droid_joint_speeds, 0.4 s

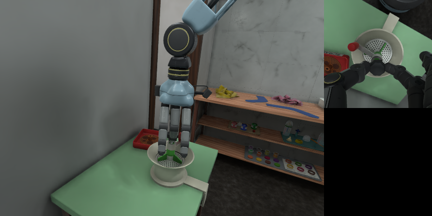R joints -21 26 9 116 -7 39 -103, 568 270 965, 0 -1 -100, -74 67 -1, 25, tips 0 -26 174, 30 95 177, 0 22 177, -30 95 176. Torso joints 507. Base. Camera 220 613 1216, 73 -60 -33, -62 -78 6

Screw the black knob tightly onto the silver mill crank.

[0.00, 0.03, 0.00, 0.01, -0.01, -0.04, 0.01, 0.93, 0.000, 0.000, 0.000, 0.000, 0.000, 0.000, 0.000, 0.000, 0.000, 0.000, 0.000, 0.000, 0.000, 0.000, 0.000, 0.000]
